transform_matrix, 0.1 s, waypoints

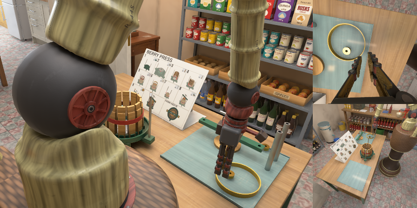R 505 -98 104, 0 2 -100, -100 -9 0, 20. Base. Camera -144 -268 678, 72 50 -48, 59 -81 4
matrix: 0.087 -0.996 0.000 0.505 -0.996 -0.087 0.016 -0.098 -0.016 -0.001 -1.000 0.104; gripper: 0.020
base: 0.000 0.000 0.000

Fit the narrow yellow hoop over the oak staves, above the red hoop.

matrix: 0.086 -0.996 0.004 0.509 -0.996 -0.086 0.004 -0.135 -0.004 -0.005 -1.000 0.089
base: 0.000 0.000 0.001
